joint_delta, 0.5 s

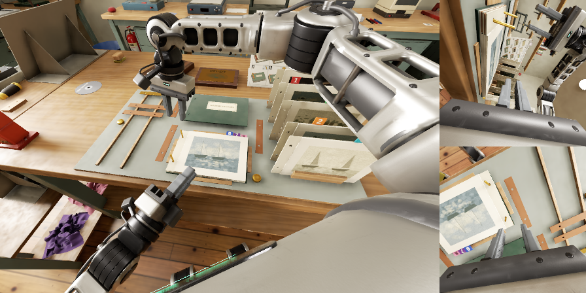R joints 93 15 -95 72 -81 82 -84, 512 -28 114, -3 12 -99, 64 76 7, 34. L joints -12 34 -45 129 4 -4 -76, 310 -20 87, 60 -80 4, 3 6 100, 10. Torso joints 427. Base. Head -20 52. Camera 111 -26 433, 58 -21 -79, -34 -94 0

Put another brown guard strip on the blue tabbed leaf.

R458360458329450495359500 L500500500500500501500500
